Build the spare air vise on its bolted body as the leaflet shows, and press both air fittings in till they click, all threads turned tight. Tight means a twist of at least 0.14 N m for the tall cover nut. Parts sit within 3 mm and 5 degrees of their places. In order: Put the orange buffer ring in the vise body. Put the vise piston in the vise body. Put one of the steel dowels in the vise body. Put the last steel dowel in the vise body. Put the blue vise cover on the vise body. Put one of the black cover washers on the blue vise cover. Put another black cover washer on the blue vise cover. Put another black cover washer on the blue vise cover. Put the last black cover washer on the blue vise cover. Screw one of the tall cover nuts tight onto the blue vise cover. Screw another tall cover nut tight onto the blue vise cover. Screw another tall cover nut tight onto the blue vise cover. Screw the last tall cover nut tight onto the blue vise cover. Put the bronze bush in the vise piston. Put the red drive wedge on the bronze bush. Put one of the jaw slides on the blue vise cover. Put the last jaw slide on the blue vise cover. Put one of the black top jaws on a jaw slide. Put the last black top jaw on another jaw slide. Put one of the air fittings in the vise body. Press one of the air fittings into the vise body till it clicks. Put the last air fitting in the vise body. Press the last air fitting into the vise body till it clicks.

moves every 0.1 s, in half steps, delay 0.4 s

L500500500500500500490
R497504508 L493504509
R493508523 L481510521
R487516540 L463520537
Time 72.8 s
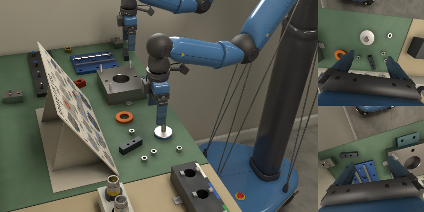C535 R478684622500600500527500404094e550645650 L507684504500600500527500404094e576642540

R481524555 L447530555
R479526557 L438534565
R483520551 L434536567
R489514538 L436536565
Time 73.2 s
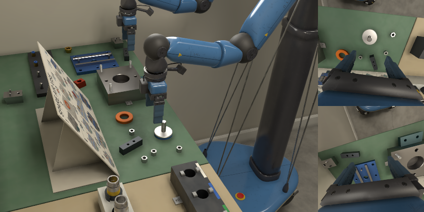C535 R477685626500600500527500404094e550645651 L504685507500600500527500404084e575642540

R493510523 L441534560
R495504511 L450532551
R499500504 L463534539
L477530523
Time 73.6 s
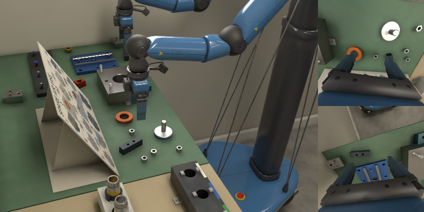C535 R473690637500600500527500404094e549646656 L490694521501600500527500404084e567638545

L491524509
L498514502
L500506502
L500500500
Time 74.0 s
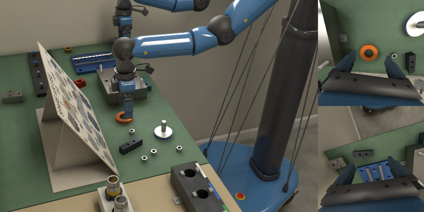C535 R472691640500600500527500404094e549646657 L480701531501600500527500404084e558631548

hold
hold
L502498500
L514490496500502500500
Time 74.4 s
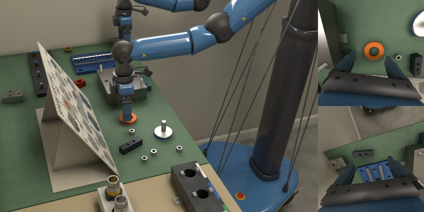C535 R472691640500600500527500404094e549646657 L479704532500600500527500404084e556629549

L523484493
L520496495
L510512497
L504512497
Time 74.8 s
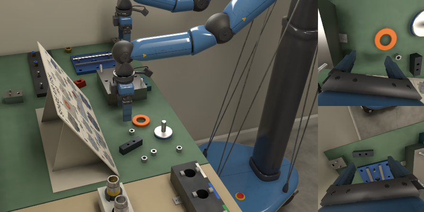C535 R472691640500600500527500404094e549646657 L480704532500600500526500404084e556629549

L500504500
hold
hold
hold
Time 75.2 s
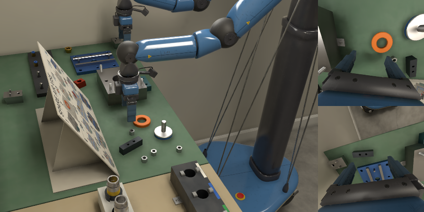C535 R472691640500600500527500404094e549646657 L483704531500600500526500403084e560633549

hold
L519492493
L539486489
L551488487
L553492487
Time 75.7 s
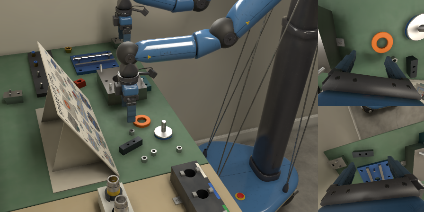C535 R472691640500600500527500404094e549646657 L483704531500600500526500403084e560633549

L537506491
L514516496
L502514500
hold
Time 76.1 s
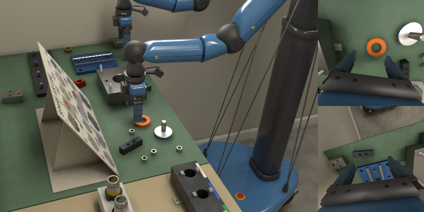C535 R472691640500600500527500404094e549646657 L490702529500600500526500403084e568639549

hold
hold
hold
hold
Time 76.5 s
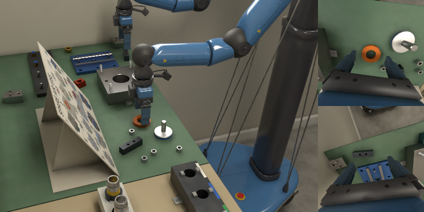C535 R472691640500600500527500404094e549646657 L495704528500600500526500403084e572642549

L500512500500502500500
L500524500
L500522500
L500516500
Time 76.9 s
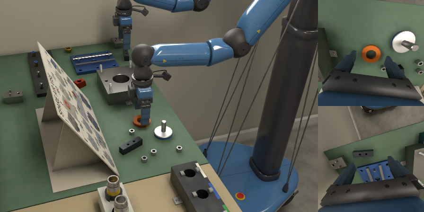C535 R472691640500600500527500404094e549646657 L495704528500600500526500403084e572642549

L502508500
L502502500
L502500500500500500466
hold
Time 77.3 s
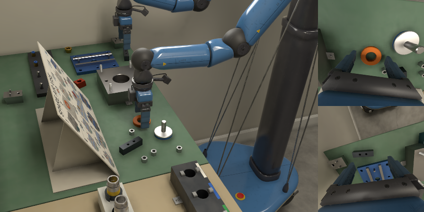C535 R472691640500600500527500404094e549646657 L495708528500600500525500403084e572642549

hold
hold
hold
hold
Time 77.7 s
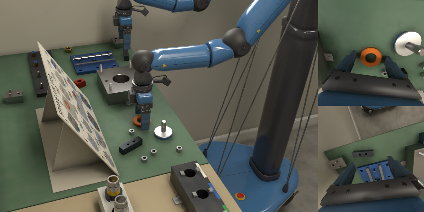C535 R472691640500600500527500404094e549646657 L495709528500600500525500403084e572642549

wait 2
L499480504
L494460513
L483450539
L474446562
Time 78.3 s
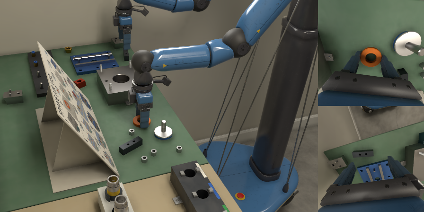C535 R472691640500600500527500404094e549646657 L495709528500600500525500403061e572642549

L468446577
L464452581
L465458583
L465462585
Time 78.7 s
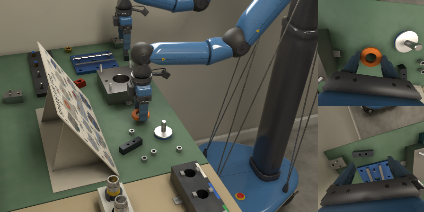C535 R472691640500600500527500404094e549646657 L493702532500600500525500403061e571642551

L463470588
L461480590
L461490588
L464500581
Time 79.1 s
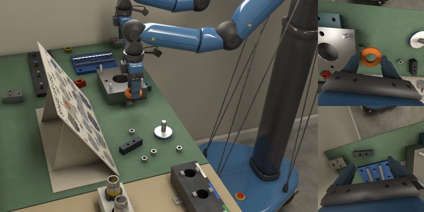C535 R472691640500600500527500404094e549646657 L486692549500600500525500403061e565638557

L474518562
L485532540
L492532519
L499524504
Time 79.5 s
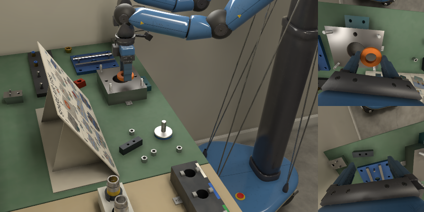C535 R472691640500600500527500404094e549646657 L477687569501600500525500403061e557631565

L500512498
hold
L500498500
hold
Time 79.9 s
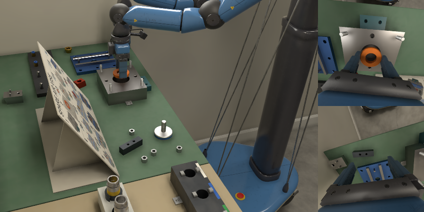C535 R472691640500600500527500404094e549646657 L473693579501600500525500403061e552626570

hold
L500500500
L498504500
L498506500
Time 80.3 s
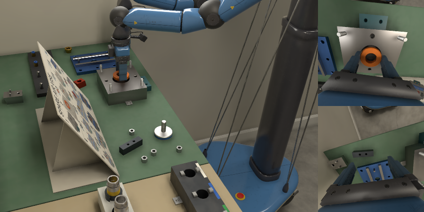C535 R472691640500600500527500404094e549646657 L473694579500600500525500403061e552626570

L500506500
L502508500
L500508500
L500506500
L500506500
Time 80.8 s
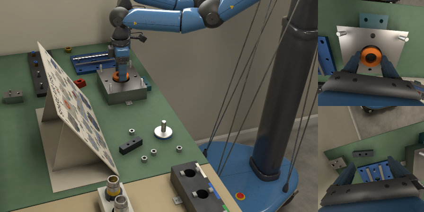C535 R472691640500600500527500404094e549646657 L473695579500600500525500403061e552625570

hold
L500502500
hold
hold
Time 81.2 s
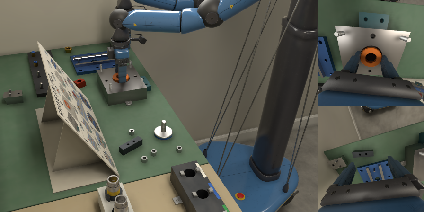C535 R472691640500600500527500404094e549646657 L473697579500600500525500403061e551625570

L500500500500500500510
hold
hold
hold
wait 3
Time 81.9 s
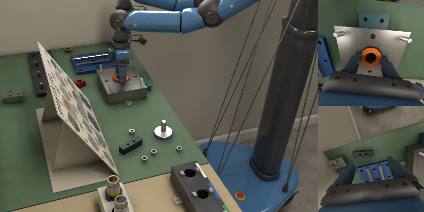C535 R472691640500600500527500404094e549646657 L473698579500600500525500403061e551625570

hold
hold
L505480493500500500467
L514464480
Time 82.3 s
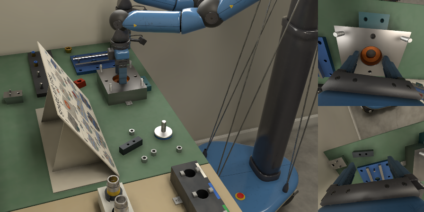C535 R472691640500600500527500404094e549646657 L473698579500600500525500403071e551625570

L530470452
L547484425
L555492410
L558494406
